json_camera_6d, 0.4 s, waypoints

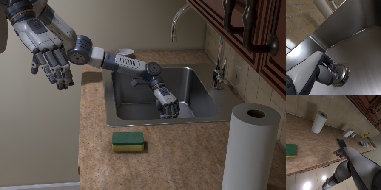R -220 -46 924, -2 90 44, 81 27 -52, 96, tips 15 -12 123, 21 106 124, 4 106 125, -13 107 122, -28 104 102. L 98 109 1625, 11 97 23, -50 -15 85, 15, tips 15 -31 124, 21 -63 126, 4 -61 126, -12 -55 122, -28 -57 110. Camera 1579, 2 -90 -44
{"right": {"position": [-0.220, -0.046, 0.924], "rotation": [0.587, -0.350, 0.730, 0.810, 0.271, -0.521], "gripper": 0.096, "thumb": [0.015, -0.012, 0.123], "index": [0.021, 0.106, 0.124], "middle": [0.004, 0.106, 0.125], "ring": [-0.013, 0.107, 0.122], "little": [-0.028, 0.104, 0.102]}, "left": {"position": [0.098, 0.109, 1.625], "rotation": [-0.860, 0.209, -0.465, -0.498, -0.151, 0.854], "gripper": 0.015, "thumb": [0.015, -0.031, 0.124], "index": [0.021, -0.063, 0.126], "middle": [0.004, -0.061, 0.126], "ring": [-0.012, -0.055, 0.122], "little": [-0.028, -0.057, 0.110]}}

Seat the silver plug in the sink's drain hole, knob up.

{"right": {"position": [-0.218, -0.046, 0.925], "rotation": [0.587, -0.350, 0.730, 0.810, 0.271, -0.520], "gripper": 0.096, "thumb": [0.015, -0.012, 0.123], "index": [0.021, 0.106, 0.124], "middle": [0.004, 0.106, 0.125], "ring": [-0.013, 0.107, 0.122], "little": [-0.028, 0.104, 0.102]}, "left": {"position": [0.097, 0.100, 1.621], "rotation": [-0.860, 0.208, -0.466, -0.499, -0.149, 0.854], "gripper": 0.039, "thumb": [0.015, -0.016, 0.124], "index": [0.021, -0.072, 0.126], "middle": [0.004, -0.072, 0.125], "ring": [-0.012, -0.072, 0.122], "little": [-0.027, -0.072, 0.110]}}
